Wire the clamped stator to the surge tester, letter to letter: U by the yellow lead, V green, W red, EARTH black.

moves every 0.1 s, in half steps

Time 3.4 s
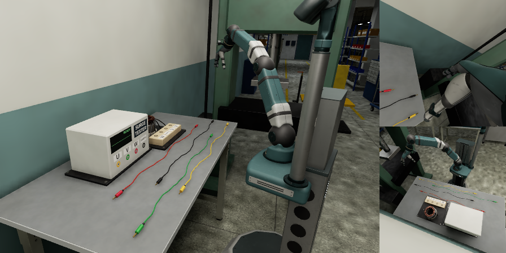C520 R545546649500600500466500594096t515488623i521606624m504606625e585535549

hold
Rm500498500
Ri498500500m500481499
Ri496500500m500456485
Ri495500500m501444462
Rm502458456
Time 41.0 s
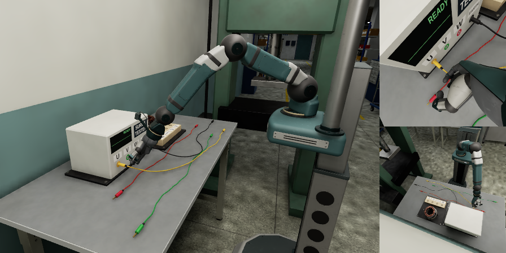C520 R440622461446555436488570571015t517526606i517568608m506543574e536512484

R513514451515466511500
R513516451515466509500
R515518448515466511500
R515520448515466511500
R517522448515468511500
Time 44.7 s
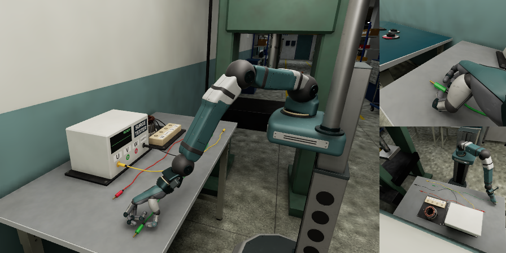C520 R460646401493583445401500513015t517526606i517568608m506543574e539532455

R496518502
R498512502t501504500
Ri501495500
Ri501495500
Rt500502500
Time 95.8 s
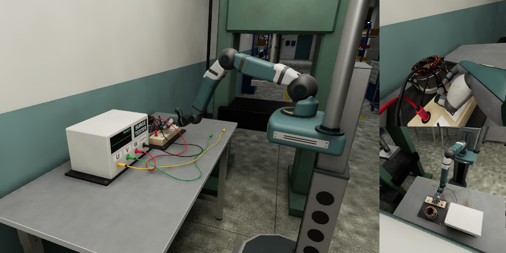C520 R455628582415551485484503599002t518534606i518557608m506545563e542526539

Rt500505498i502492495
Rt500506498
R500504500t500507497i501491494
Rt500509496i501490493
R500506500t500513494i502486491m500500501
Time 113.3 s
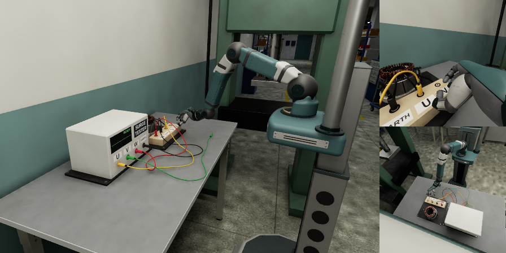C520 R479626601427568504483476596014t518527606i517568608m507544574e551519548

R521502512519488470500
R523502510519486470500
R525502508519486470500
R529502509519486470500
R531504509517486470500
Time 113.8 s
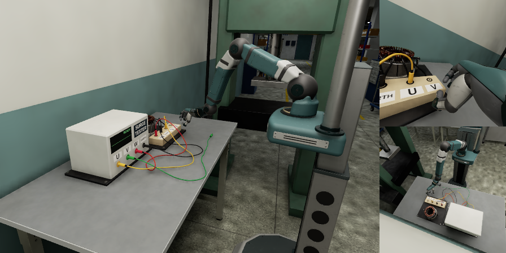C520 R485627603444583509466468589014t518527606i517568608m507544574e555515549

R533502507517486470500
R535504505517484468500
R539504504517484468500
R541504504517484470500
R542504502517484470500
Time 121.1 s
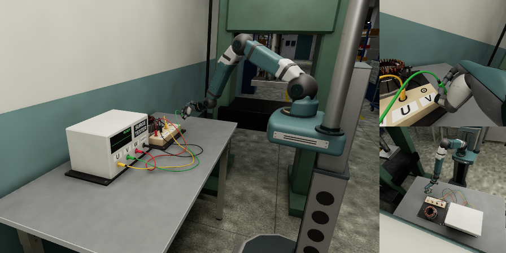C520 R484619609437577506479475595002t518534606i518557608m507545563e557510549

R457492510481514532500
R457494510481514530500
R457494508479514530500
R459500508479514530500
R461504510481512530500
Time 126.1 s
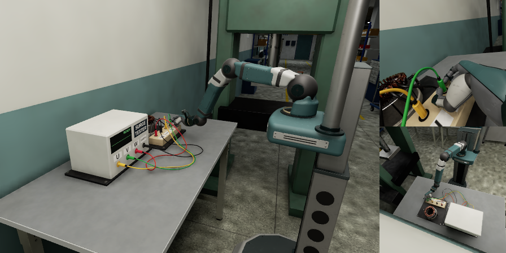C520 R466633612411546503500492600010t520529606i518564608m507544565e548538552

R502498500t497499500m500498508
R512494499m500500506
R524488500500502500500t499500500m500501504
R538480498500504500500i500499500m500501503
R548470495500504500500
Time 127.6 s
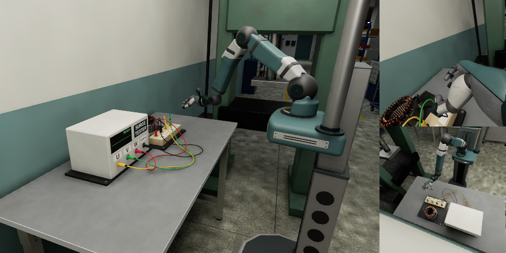C520 R486600607412546508505492600028t516517607i516577608m507544574e561503546

R498500500
hold
hold
hold
R500500500
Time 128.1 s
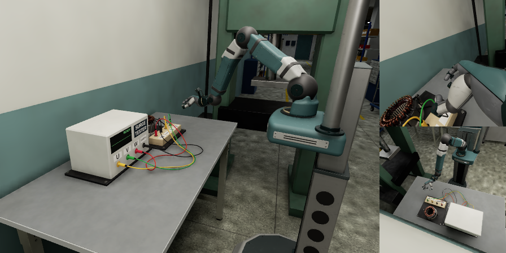C520 R485600607412546508505492600028t516517607i516577608m507544574e561503546

hold
hold
hold
hold
hold
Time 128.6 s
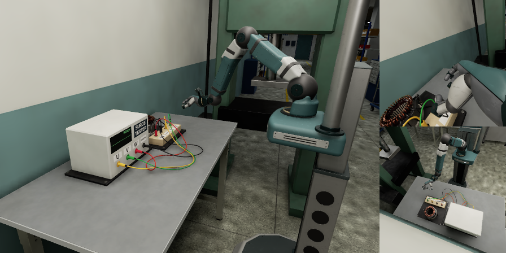C520 R485600606412546508505492600028t516517607i516577608m507544574e561503546

done
